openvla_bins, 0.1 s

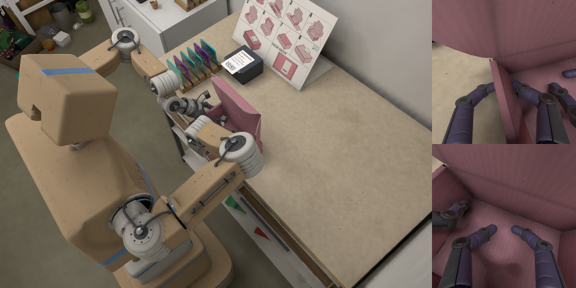R 59 -24 1313, 44 -9 89, 83 41 -37, 25, tips 0 -21 146, 0 21 147. L 8 -108 1366, 69 14 71, 39 75 -53, 21, tips 0 21 145, 0 -17 144. Base. Camera 1968, -11 -53 -84

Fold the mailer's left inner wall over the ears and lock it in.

128 128 128 128 128 128 100 128 128 128 128 128 128 128 128 128 128 128 128 12 128 126 127 128 129 127 128 128 128
